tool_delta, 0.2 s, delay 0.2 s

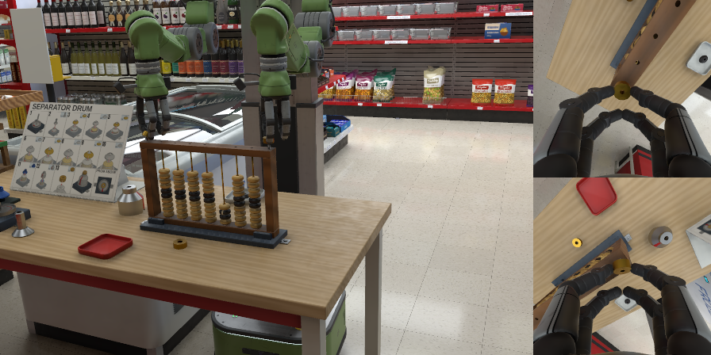R -300 322 1423, 0 100 0, -53 0 85, 21, tips 18 -18 146, 18 19 146, -18 8 143, -18 -9 143. L 7 309 1275, -1 100 0, -13 0 99, 20, tips 19 18 146, 18 -18 147, -18 -5 143, -18 6 143. Base. Camera 1372, -1 31 95, 100 5 0

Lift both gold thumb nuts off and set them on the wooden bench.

R499500497500500500485t500512496i500484494m500493497r500507497 L495505496501499503485t500487495i500519493m500508496r500492496 B500500500
